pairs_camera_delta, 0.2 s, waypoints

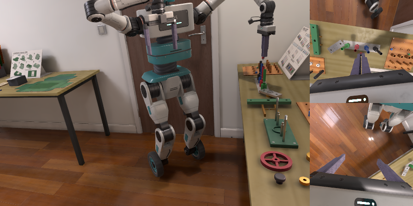R 39 -261 1094, 13 91 38, 90 -27 34, 128. L 643 -285 1318, 13 91 39, 2 -40 92, 4. Base. Camera 1264, -13 -91 -39

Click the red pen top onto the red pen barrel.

R: position x=+0 y=+0 z=+0 rotation rx=+0.1 ry=+0.0 rz=+0.0 | L: position x=-5 y=+24 z=-16 rotation rx=-0.6 ry=+0.1 rz=+0.1 grip=-4 | base forward=+0 left=+0 turn_left=+0.0
